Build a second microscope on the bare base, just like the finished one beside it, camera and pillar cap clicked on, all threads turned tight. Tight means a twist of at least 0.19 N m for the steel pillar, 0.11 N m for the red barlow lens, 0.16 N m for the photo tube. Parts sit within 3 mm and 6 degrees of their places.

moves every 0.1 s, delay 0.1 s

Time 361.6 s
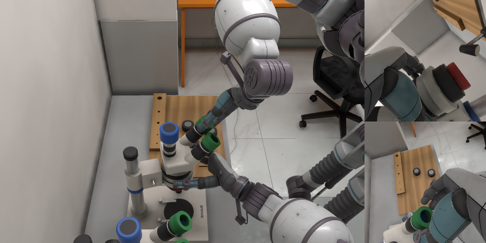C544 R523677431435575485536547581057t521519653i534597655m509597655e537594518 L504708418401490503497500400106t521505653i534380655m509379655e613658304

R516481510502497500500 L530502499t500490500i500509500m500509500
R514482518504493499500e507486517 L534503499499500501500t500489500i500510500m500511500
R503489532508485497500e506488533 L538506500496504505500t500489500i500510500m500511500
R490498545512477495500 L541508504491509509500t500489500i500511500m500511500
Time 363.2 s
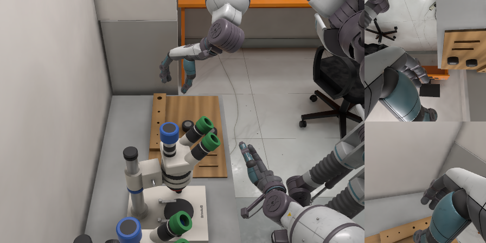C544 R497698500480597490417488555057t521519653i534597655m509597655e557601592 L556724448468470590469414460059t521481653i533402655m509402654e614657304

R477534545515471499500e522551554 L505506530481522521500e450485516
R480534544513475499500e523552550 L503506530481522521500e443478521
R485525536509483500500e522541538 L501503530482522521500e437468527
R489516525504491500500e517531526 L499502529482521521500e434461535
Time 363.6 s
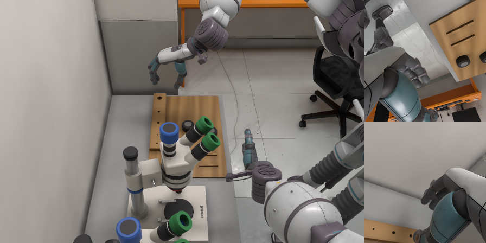C544 R489711518484599502403484520057t521519653i534597655m509597655e565619611 L560727461504491599489401491059t521482653i533402655m509402654e592649312

R494508512501496501500e510519515 L497501528482521522500e435457542
R498503505 L495501527482521522500e440460546
L494500528482521522500e448470544
L493500528482520522500e456486540
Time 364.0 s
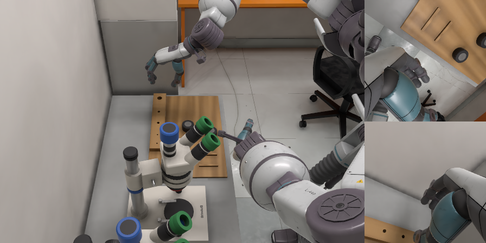C544 R488713521483599503403483516057t521519653i534597655m509597655e568624615 L559728473532521592521403515059t521482653i533402655m509402654e567634330

L489498528483520523500e462499537
L487497527483519523500e462495542
L485498525483519523500e461483551
L483498525482519523500e462472559
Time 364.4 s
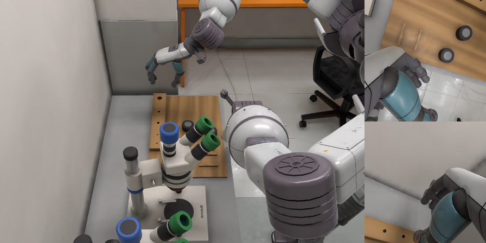C544 R488713521483599503403483516057t521519653i534597655m509597655e568624615 L555729483543554572556421526059t521482653i533402655m509402654e551630348

R499500501500500500500 L481498525482518523500e466466565
L479499524482518524500e471464569
R501501500 L478502521482518524500e476466572
L476502520481518524500e480470571
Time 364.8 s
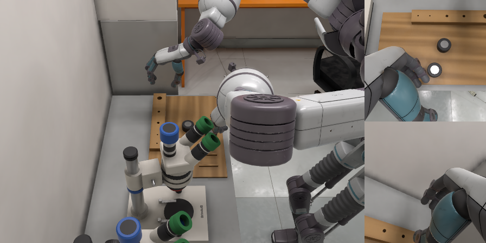C544 R487712521483599503403483516057t521519653i534597655m509597655e568623614 L546730492535583544585452523059t521482653i533402655m509402654e539615375

L476507517481518523500e485477573
R499498500 L475510516481518523500e486492563
L478518512481517522500e484520551
L485528509482515519500e480547535
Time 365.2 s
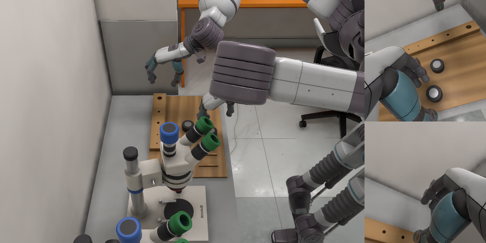C544 R488713522484599503403483516057t521519653i534597655m509597655e568624615 L536735498512598513599486508059t521482653i533402655m509402654e532613401

L490527504488510513500e485551517
L497527500494505506500e489547501
L500516498e495529495
hold
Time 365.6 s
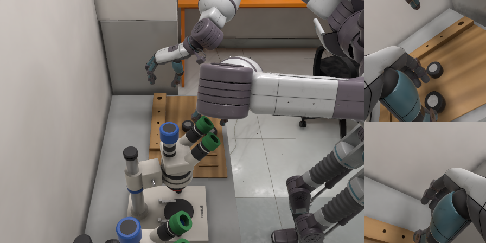C544 R487713521483599503403483516057t521519653i534597655m509597655e568624615 L533744499501600501600499499059t521482653i533402655m509402654e527631405

hold
hold
hold
hold
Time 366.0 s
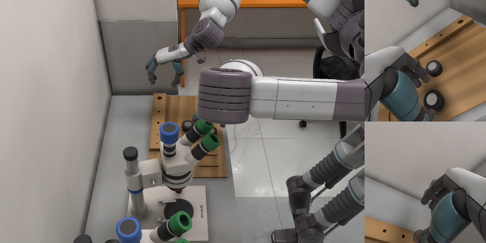C544 R488713521483599503403483516057t521519653i534597655m509597655e568624615 L533744499501600501600499500059t521482653i533402655m509402654e528631404

L499501499
R499500499 L499501499
hold
hold
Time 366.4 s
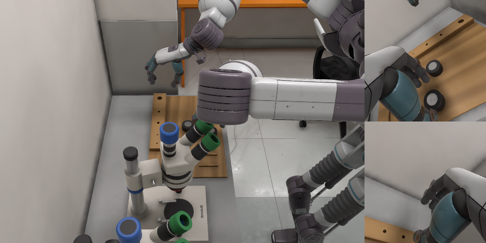C544 R487713521483599503403483516057t521519653i534597655m509597655e567624614 L533745498501600501600499500059t521482653i533402655m509402654e528631404

hold
L499506500500500501500e499510498
L499512500e498521496
L499516500e498532492
L500517500e498536489
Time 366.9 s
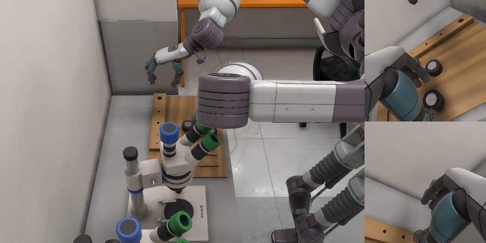C544 R487713521483599503403483516057t521519653i534597655m509597655e567624614 L532748498500600501600500500059t521482653i533402655m509402654e527638402

L500515500e500532490
L501511500e501525492
L500505500
hold
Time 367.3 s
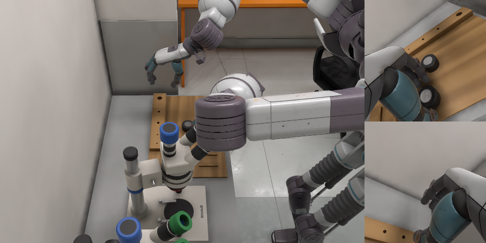C544 R487713521483599503403483516057t521519653i534597655m509597655e567624614 L532753498500600501600500500059t521482653i533402655m509402654e527649399

hold
hold
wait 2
L500499501
L501499501
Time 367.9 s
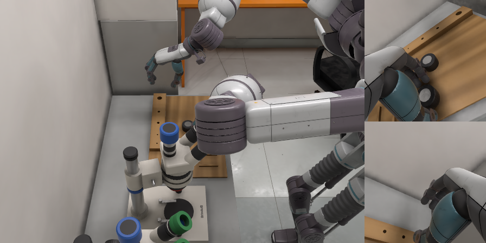C544 R487713521483599503403483516057t521519653i534597655m509597655e567624614 L532753498500600501600500500059t521482653i533402655m509402654e527649399

hold
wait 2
Lt500496500i500503500m500503500
Lt500495500i500505500m500505500
Lt500495500
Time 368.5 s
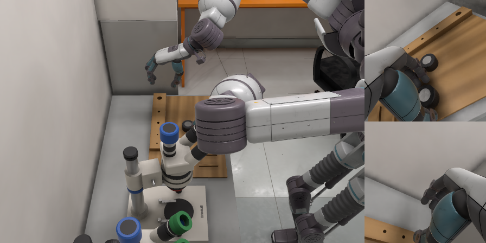C544 R487713521483599503403483516057t521519653i534597655m509597655e567624614 L532753498500600501600500500057t522480653i533404655m509403654e527649399

Lt500496500i500505500m500505500
Lt500496500i500505500m500505500
Li500505500m500505500
Lt500497500i500505500m500505500
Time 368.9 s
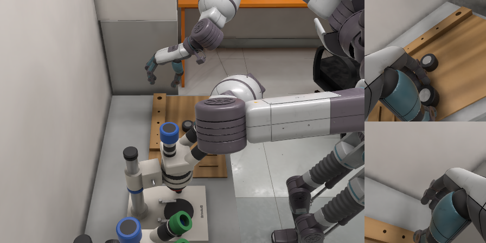C544 R487713521483599503403483516057t521519653i534597655m509597655e567624614 L532753498500600501600500500045t522475653i533410655m509410654e527649399

Lt500501500i500505500m500505500
Lt500497500i500501500m500501500
Lt500490498i500503499m500502499
Lt501482497i499505499m500504498
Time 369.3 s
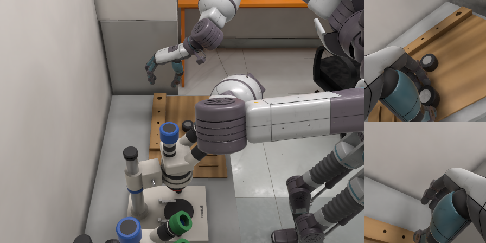C544 R487713521483599503403483516057t521519653i534597655m509597655e567624614 L532753498500600501600500500043t522476653i534413655m509413655e527649399

Lt501483497m500506498
Lt501483497i499509498m500509498
hold
hold
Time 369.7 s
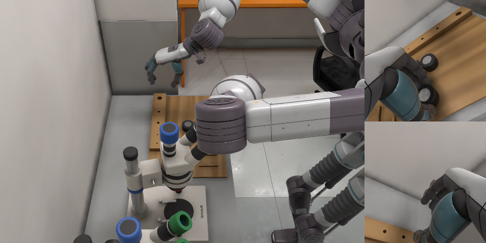C544 R487713521483599503403483516057t521519653i534597655m509597655e567624614 L532753498500600501600500500040t522473653i533412655m509412654e527649399

L500492500
L500483497
L501477488500500499500
L503477476501500498500e507477471
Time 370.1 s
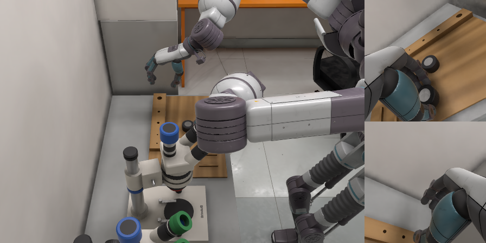C544 R487713521483599503403483516057t521519653i534597655m509597655e567624614 L532749498500600501600500500040t522473653i534413654m509413655e528644396

L504481462506499497500e514476450
L505486452511499497500e523484428
L504490449514498497500
L504493450514497497500
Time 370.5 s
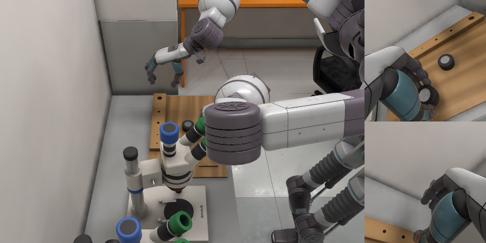C544 R487713521483599503403483516057t521519653i534597655m509597655e567624615 L534742482503599511600497500040t521473653i534413654m509413655e536638370

R500499500 L503495454515496497500
L503497456515496496500
L502497456516496497500e562509425
L500496456516496498500e568509430
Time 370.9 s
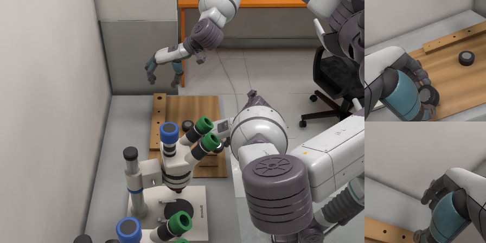C544 R487713521483599503403483516057t521519653i534597655m509597655e568624615 L535739464506594532600492504040t522473653i534413654m509413655e558643337

L500496456516495498500e573512436
L498497456517494497500e577514443
L497496456518494498500e580512451
L495496454519494498500e582511458
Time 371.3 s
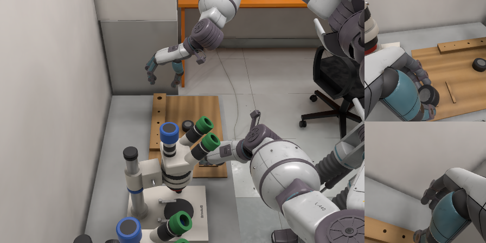C544 R487713521483599503403483516057t521519653i534597655m509597655e568624615 L535737446506584554599487509040t521473653i534413654m509413655e589647313

L493494451520493498500e583512466
L490493449522492499500
L486491446525491500500
L482490443526490500500t502484497e566513489
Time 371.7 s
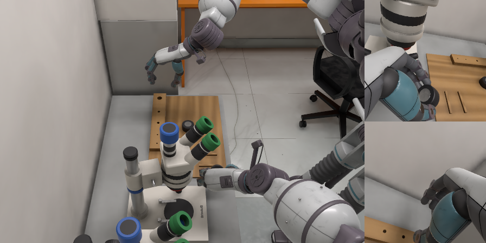C544 R487713521483599503403483516057t521519653i534597655m509597655e568624615 L532733427501565576597482514040t521473653i534413654m509413655e622652302

L476486444527489501500
L470483444527488502500
L465481448526489503500
L462479456524491503500
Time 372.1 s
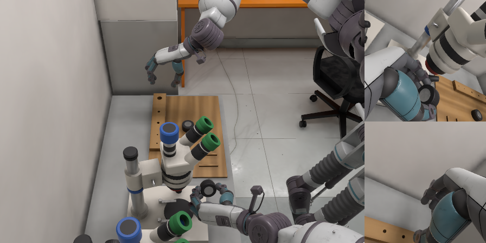C544 R488713521483599503403483516057t521519653i534597655m509597655e568624615 L521726405488533594595477521040t522473653i534413654m509413655e636654300

L458478461522491503500
L455477468519492504500
L453477477513494504500
L454478486507496503500
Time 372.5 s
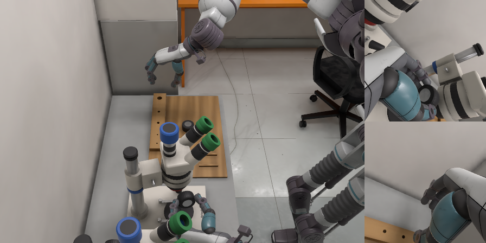C544 R487713521483599503403483516057t521519653i534597655m509597655e568624614 L503716390476504597594476524040t522473653i534413654m509413655e629656301

L462481499503498503500
L472488509
L484494515
L492498514500499500500e489500502
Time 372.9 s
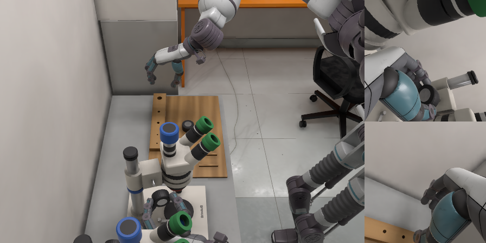C544 R487713521483599503403483516057t521519653i534597655m509597655e568624614 L489709389474499597594478525040t522473653i534413654m509413655e620657303

L498500509e494499501
L500500503500499500500
hold
hold
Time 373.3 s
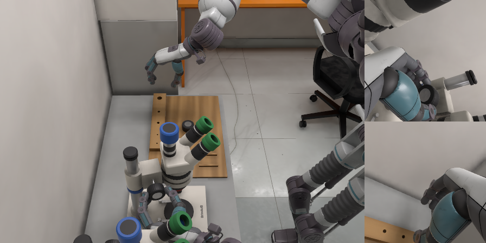C544 R487713521483599503403483516057t521519653i534597655m509597655e568624615 L488709392473499596594478526040t522473653i534413654m509413655e619657303

L499500502499501500500
L498500504
L498500504499501500500
L499501504
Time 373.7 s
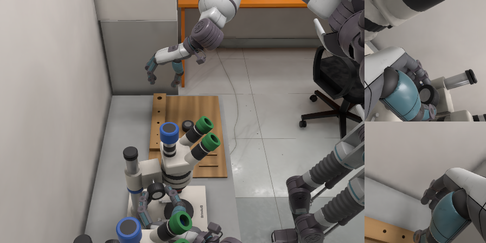C544 R487713521483599503403483516057t521519653i534597655m509597655e568624615 L488709393474500597594478525040t522473653i534413654m509413655e618656303

L499500504
L499500504
L499499503
L499500503
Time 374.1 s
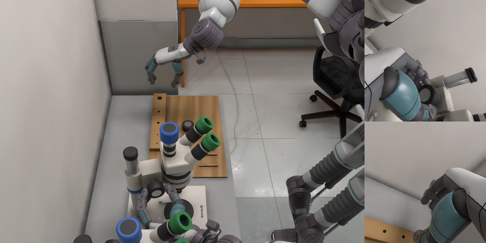C544 R487713521483599503403483516057t521519653i534597655m509597655e568624615 L487709395474500597594478525040t522473653i534413654m509413655e617657303

L500500503
hold
L500499501
hold
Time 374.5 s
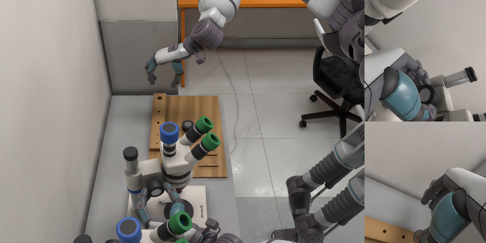C544 R487713521483599503403483516057t521519653i534597655m509597655e568624615 L487709395474500597594478525040t522473653i534413654m509413655e616657303

hold
L499500505
L498500510
L497500512
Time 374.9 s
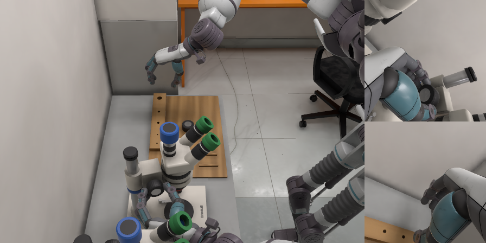C544 R487713521483599503403483516057t521519653i534597655m509597655e568624615 L487709397474500597594478525040t522473653i534413654m509413655e615657304

L498501509
L499500505
hold
hold
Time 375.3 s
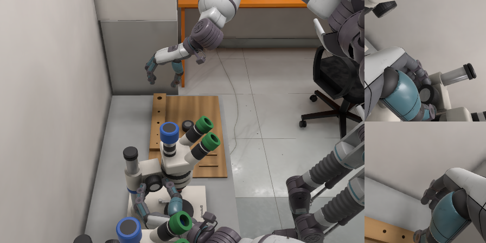C544 R487713521483599503403483516057t521519653i534597655m509597655e568624615 L486709400474500597594478525040t522473653i534413654m509413655e614658304

Lt500492499i500504500m500504499
L501500501t500501500i500501500m500501500
Li500499500m500499500
Lt500501500
Li500499500m500499500
Lt500501500m500499500
Lt500505500i500495500m500495500
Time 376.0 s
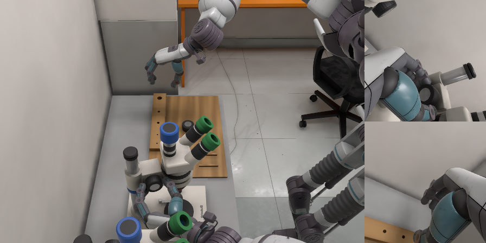C544 R487713521483599503403483516057t521519653i534597655m509597655e568624615 L486709400474500597594478525044t522475653i534410655m509410655e614658304

L500500500t500508500i499491500m500490500
Lt499507500i499491500
Li500495500m500495500
Li500499500
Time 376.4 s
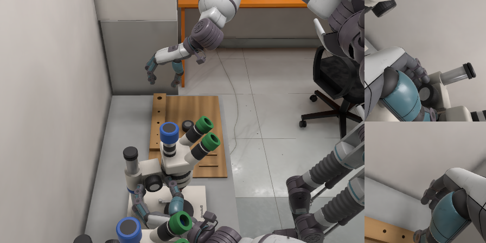C544 R487713521483599503403483516057t521519653i534597655m509597655e568624615 L486709400474500597594478525061t522482653i533401655m509401655e614658304

hold
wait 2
L502500491t500501500i500499500m500499500
L505500482t500505500i500495500m500496500
L511499478t500508500i500492500m500492500
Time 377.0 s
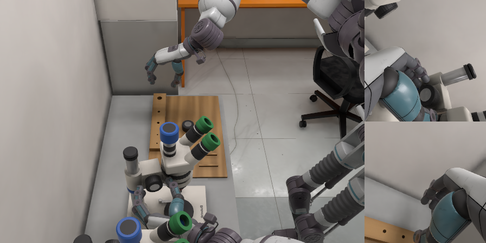C544 R487713521483599503403483516057t521519653i534597655m509597655e568624615 L487709396474500597594478525063t521484653i533400655m509400655e616657303

L518499480502500499500t500511500i500490500m500490500
L528500487510499491500t500511500i500489500m500489500
L535501494518498483500t500512500i500489500m500489500
L537502500523498479500t500512500i500489500m500489500
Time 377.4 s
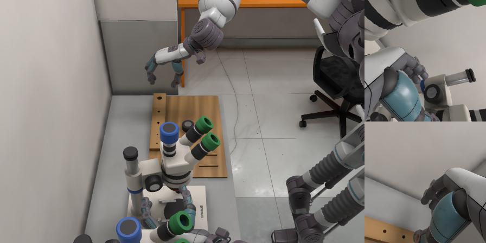C544 R487713521483599503403483516057t521519653i534597655m509597655e568624615 L497709391472491596590464523090t521497653i534387655m509387655e627655301

L535502504525498478500i500492500
L532502506525499478500
L528502507525499478500
L525502508524499478500
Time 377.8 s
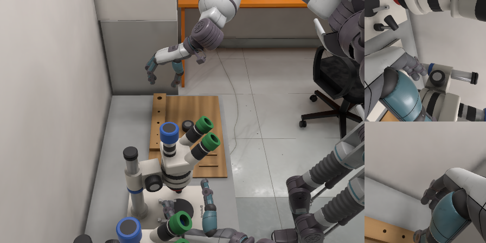C544 R487713521483599503403483516057t521519653i534597655m509597655e568624615 L510708392463468587573432506106t521505653i534379655m509380655e637655300

L523503508525499478500
L521503508525500479500
L519502509525500479500
L517502509525500478500
